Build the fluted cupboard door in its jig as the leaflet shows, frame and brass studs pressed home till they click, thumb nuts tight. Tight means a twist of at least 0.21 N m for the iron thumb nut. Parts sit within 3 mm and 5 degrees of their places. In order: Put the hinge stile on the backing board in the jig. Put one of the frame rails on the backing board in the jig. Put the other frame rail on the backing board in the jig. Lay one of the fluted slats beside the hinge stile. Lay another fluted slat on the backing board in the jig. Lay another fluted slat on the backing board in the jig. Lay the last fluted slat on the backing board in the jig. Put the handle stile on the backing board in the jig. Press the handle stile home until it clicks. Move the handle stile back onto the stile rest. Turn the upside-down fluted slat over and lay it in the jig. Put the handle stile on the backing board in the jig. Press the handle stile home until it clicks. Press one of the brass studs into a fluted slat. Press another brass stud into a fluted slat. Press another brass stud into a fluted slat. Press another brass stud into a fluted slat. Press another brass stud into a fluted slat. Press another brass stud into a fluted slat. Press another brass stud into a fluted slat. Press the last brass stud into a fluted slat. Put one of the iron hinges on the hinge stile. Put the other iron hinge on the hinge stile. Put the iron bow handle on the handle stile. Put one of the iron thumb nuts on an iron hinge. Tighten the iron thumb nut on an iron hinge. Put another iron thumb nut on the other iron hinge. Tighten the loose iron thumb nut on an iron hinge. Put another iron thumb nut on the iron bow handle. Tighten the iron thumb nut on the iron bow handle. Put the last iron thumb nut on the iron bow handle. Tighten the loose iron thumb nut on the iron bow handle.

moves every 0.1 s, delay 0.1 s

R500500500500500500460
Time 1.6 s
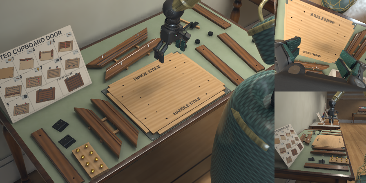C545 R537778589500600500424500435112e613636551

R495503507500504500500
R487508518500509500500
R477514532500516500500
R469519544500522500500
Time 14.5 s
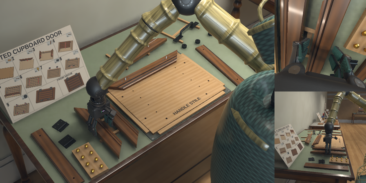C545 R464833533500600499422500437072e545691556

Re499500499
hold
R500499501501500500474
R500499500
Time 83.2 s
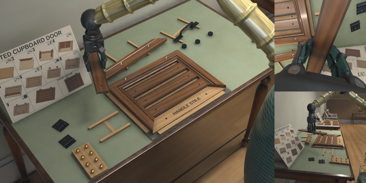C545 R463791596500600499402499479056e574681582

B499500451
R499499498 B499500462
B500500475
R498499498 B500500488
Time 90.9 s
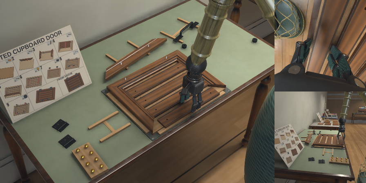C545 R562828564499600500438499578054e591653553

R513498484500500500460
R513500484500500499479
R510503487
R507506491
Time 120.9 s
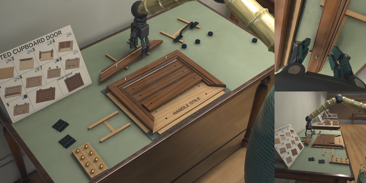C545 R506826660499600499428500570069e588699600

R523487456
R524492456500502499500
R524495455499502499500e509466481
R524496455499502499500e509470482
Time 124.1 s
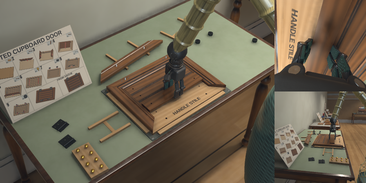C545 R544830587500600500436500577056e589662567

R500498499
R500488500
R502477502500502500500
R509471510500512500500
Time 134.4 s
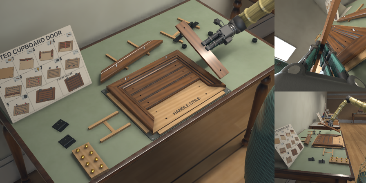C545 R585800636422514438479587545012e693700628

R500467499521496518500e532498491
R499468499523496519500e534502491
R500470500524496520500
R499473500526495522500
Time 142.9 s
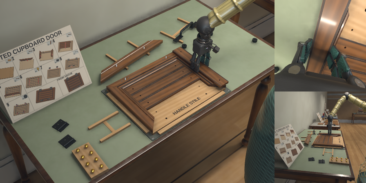C545 R579828630500600500422500437056e669690626

R498478495500496501500
R493475483501487500500e505490494
R487478471501477499500e497493496
R483485465500472499500
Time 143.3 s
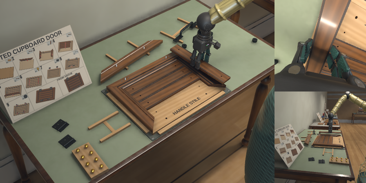C545 R576818624499600501436500423056e671686624

R483492463499470500500
R484497463499470500500
R484498462500470500500e480500499
R483499462500470500500e479502500
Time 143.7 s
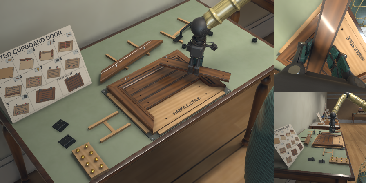C545 R569816608500600500477500403056e662685623

R483500462499470500500e477502499
R483499463499471500500e476501498
R484500463499470501500e475501497
R484502464500471501500e473502497
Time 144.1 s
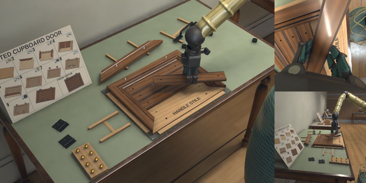C545 R561816591500600500523500403056e651685622

R485504465500472500500e472504497
R486507469499475500500
R489509476499480500500
R493512483500487501500
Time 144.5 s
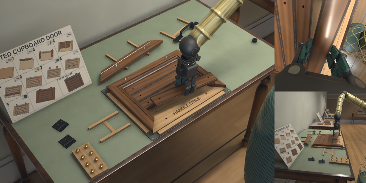C545 R555819578500600500557500418056e638687621

R496513490500493501500
R498511496500497500500
R499508499e496507503
R500504500e500506503
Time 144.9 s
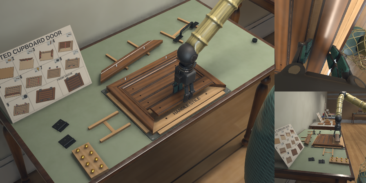C545 R554824576500600500563500422056e633689621

R501502500e500503501
R500501500
hold
hold
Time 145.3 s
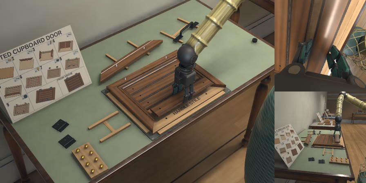C545 R554825576500600500563500422056e633690621

hold
R502504500501500499500
R503508501502500498500
R501509501502500497500
R500508500502500498500
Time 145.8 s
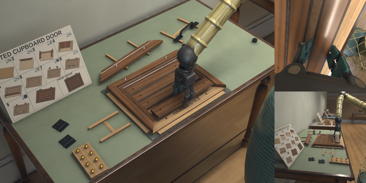C545 R555828576502600502563500422056e630690620

R499506499
R499503498
R498501498
R497500497
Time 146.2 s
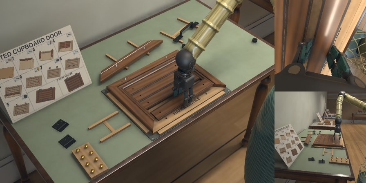C545 R554830576503600503563501422056e627691619

R498500498
R499501499499500501500
R499502499
R500503499499500502500
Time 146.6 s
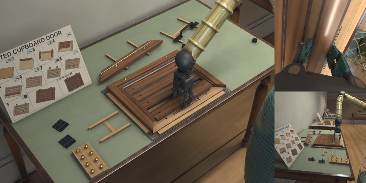C545 R554831576502600502563500422056e627691620

R500504500498500502500
R501503500
R501502500499500501500
R500502500
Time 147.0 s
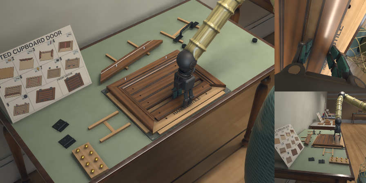C545 R554833576500600500563500422056e629693621

hold
hold
R500501500500500500510
R500501500500500500506
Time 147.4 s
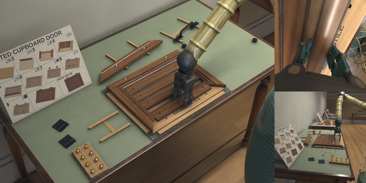C545 R554833576500600501563501422056e629693621

hold
hold
R501499500
R500495500
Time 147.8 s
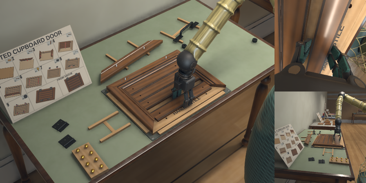C545 R554833576500600501563501422062e629693621

R500490499
R501488498e508496501
R502488497500500500460
R505491493499500500460
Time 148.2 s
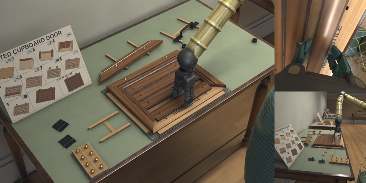C545 R555829575500600501563501422062e632691621

R509494488499499500460
R512497484
R513499483e499496498
R511502486e497499498
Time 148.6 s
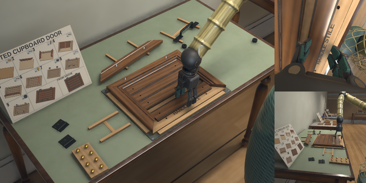C545 R559827570499600500563500423062e633688620

R508505490500500500460e496501499
R505509494500500500461e494504500
R502511497e493506501
R500511500
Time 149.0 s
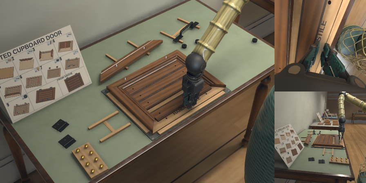C545 R562830566499600500563500423000e630690620

R498509502
R496505505
R494502507
R492501509
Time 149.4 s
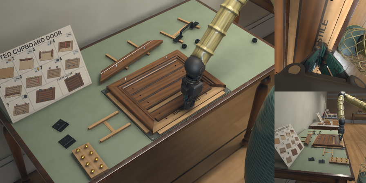C545 R560833568499600500563500423000e629691620

R491500510
R493500509
R495500506e502504502
R496500504
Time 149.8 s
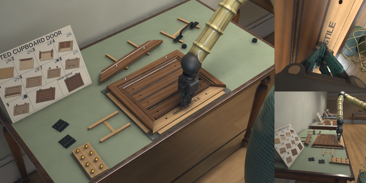C545 R557833572499600500563500423000e629692621

R497500504
R498500502
hold
hold
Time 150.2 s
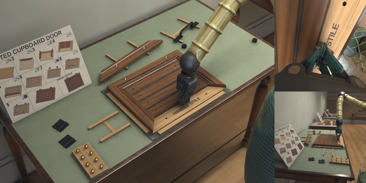C545 R556833573499600500563500422000e629693621

hold
R501499498
R503499496
R504497495
R503493495
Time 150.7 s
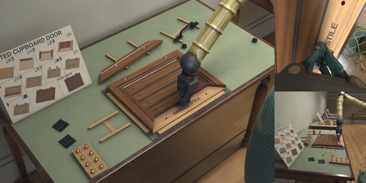C545 R557833572499600500563500423000e629692621

R501484498
R498476503500500499540e514490500
R487473515500500499540e516494502
R476477528500499500540e512499503
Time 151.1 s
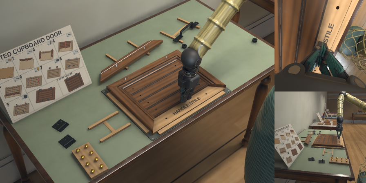C545 R556824574500600500563500423014e634688620

R469485537500498500540e505505504
R467493539500498500533e497511505
R466498540500498500500e493514505
R466500541500498500500e490516505
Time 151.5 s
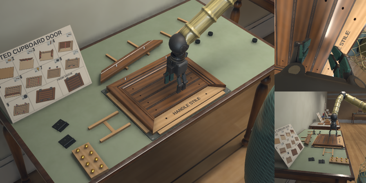C545 R542819591500600499566499425072e635692623

R465500540e488515504
R466500540501498501500e485515502
R466500540e484515501
R465500540501498501500e482516501
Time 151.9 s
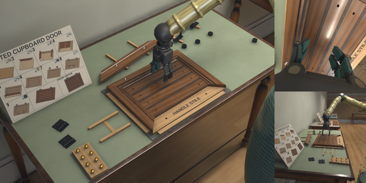C545 R527819609500600499568499426072e629699624

R466500541501498500500e481517500
R466500540501498500500e480518499
R466500540501498501500e478519498
R466500540501498501500e476519497
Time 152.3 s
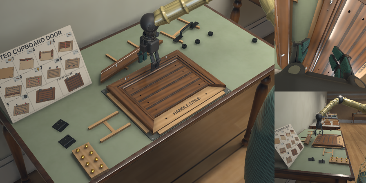C545 R512819627500600499570499428072e620708624

R465500540501498501500e474522496
R466501539e472523494
R469502536501499501500e473523493
R473502532501498501500e474521492
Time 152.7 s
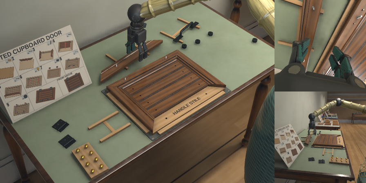C545 R498819644500600498572499430072e608718622

R480502523e480516493
R487504515e486512495
R494506506e493508498
R498506501e499504500
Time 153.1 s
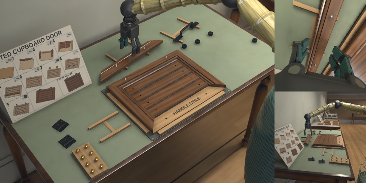C545 R492821651500600499572499431072e601724620

R500505499
R500504499
hold
R500500500
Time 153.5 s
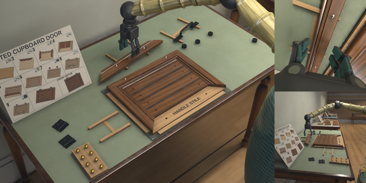C545 R492823651499600499572500431072e601725620

hold
hold
R500508499
R500516499
R500520499
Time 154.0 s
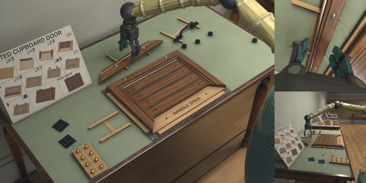C545 R492826651499600499572500431072e600727620

R499517500501500500500
R500513499
R500508499
hold
